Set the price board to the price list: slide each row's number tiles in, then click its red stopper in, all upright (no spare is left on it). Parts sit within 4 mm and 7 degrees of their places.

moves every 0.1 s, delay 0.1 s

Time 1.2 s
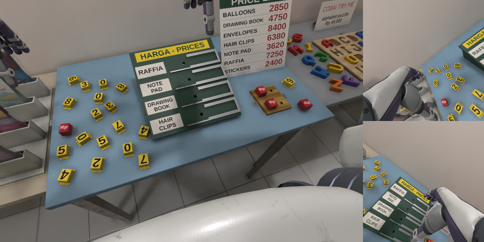C556 R513546348500600500470500595096t515488623i521606624m504606625r487607622l472604602e599528322 L414562330500600500531500405096t515512623i521394624m504394625r487393622l472396602e369549252 E482556

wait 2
Li501500500r500511501l500502501
Li502500500m501500500r500542494l502524507
Li502500500m502500500r502563467l506554496
Lr503551448l507561468
Ll505539455
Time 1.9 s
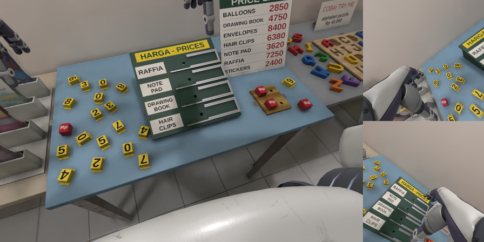C556 R513546348500600500470500595096t515488623i521606624m504606625r487607622l472604602e599528322 L414562330500600500531500405096t515512623i523395624m505394625r488437613l474423609e369549252 E482556

Ll501511465
Ll500499484
Lt500499500i501501500m500501500r500499495l500499494
R503497501 L499495499t500488501i501515501m500512500
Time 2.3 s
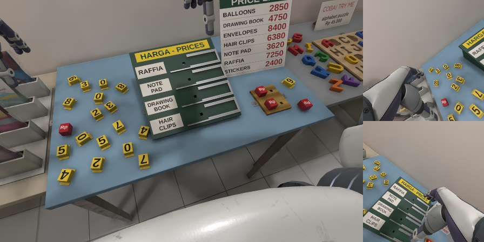C556 R513546348500600500470500595096t515488623i521606624m504606625r487607622l472604602e599528322 L414562330500600500531500405096t515512623i523394624m506394625r490461571l478461563e369549252 E482556

R508493502 L496488497i500515501
R519501504500501500500 L486486489500499500500t500486501i500513500m500512500
R530518507500502500500 L473491478500498500500t500488500i500512500m500512500
R538534509500503500500 L463501468500496500500t500487500i500512500m500512500
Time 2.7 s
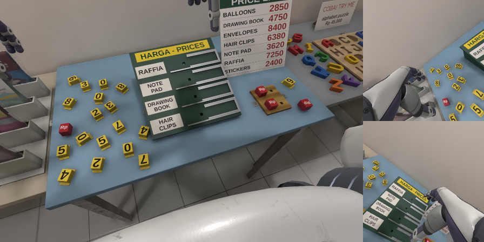C556 R517545349500600500470500595096t515488623i521606624m504606625r487607622l472604602e601529320 L412559328500600500531500405077t515500624i524410625m506406625r490460566l478461560e368548250 E482556

R541544510500504500500 L457511464500494500500t500488500i500506500m500512500
R541548509500504500500 L456519463500493500500t500495500i500505500m500505500
R540550509500505500500 L456524464500492500500t500497500m500505500
R538549509500505500500 L459525466499493500500t500501500i500501500m500501500l500500499
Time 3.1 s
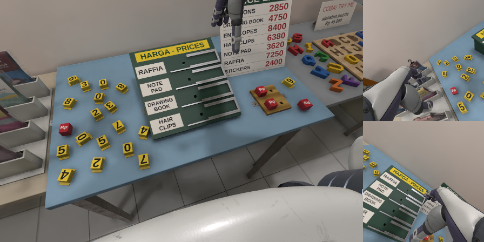C556 R533562353500600500475500597096t515488623i521606624m504606625r487607622l472604602e616540310 L395562315500600500538500408051t515486624i524420625m506420625r490460566l478461560e363550229 E482556

R539551509500505500500 L461525469499494500500t500491499i499504500m500506499r500500498l500500498
R538551509500505500500 L470522476500496501500t500499500i500501500m500501500r500500499l501500500
R537551509500505500500 L482518485t500489499i500507499m500506499r500500499l501500499
R536550509500504500500 L491512493t500502500i500499500m501499500r500500501l500500501
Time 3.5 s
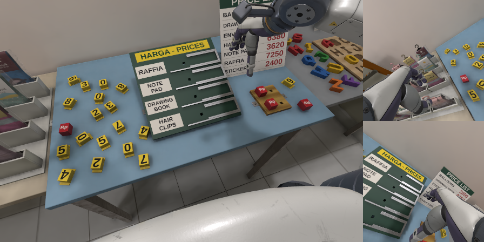C556 R550585357500600500483500598096t515488623i521606624m504606625r487607622l472604602e629549293 L379573302500600500546500411043t515482624i523424625m506424625r490460565l479461559e363550204 E482556

R533546509500503499500 Li500498500
R524538506500502499500
R515528504
R508516502501501500500
